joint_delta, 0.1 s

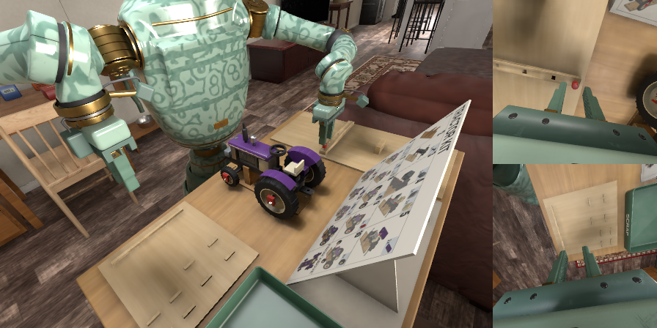R joints 129 72 -111 113 -116 113 -98, 430 -368 233, 1 1 -100, 98 18 1, 29. L joints 74 44 -76 110 108 -113 -69, 454 191 65, 0 0 -100, 17 -98 0, 32. Torso joints 291. Base. Camera 829 -388 498, -64 45 -61, 63 77 -9

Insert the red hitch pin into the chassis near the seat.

L477496500493465517488490 B500500500
